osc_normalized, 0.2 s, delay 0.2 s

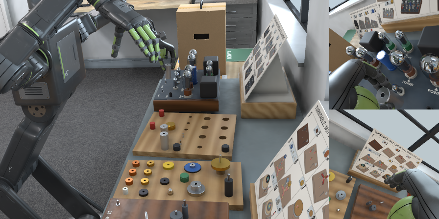R 422 -337 453, 0 0 -100, 97 -26 0, 96, tips 15 -12 123, 21 106 124, 4 106 125, -13 107 122, -28 104 102. L 392 345 181, 1 -1 -100, -64 -77 0, 19, tips 15 -29 124, 25 -63 126, 7 -64 125, -10 -43 56, -22 -42 51. Base. Camera 650 -1253 735, -16 89 -42, 99 14 -7

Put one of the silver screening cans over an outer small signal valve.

[0.001, 0.003, 0.000, 0.000, 0.000, 0.000, -1.00, 0.000, 0.000, 0.000, 0.000, 0.000, 0.000, 0.000, 0.000, 0.000, 0.000, 0.000, 0.000, 0.000, 0.000, 0.000, 0.045, 0.300, 0.013, -0.004, 0.002, 0.108, 0.90, 0.000, 0.000, 0.000, 0.000, 0.000, 0.000, 0.000, 0.000, 0.000, 0.000, 0.000, 0.000, 0.000, 0.000, 0.000, 0.000, 0.000, 0.000]
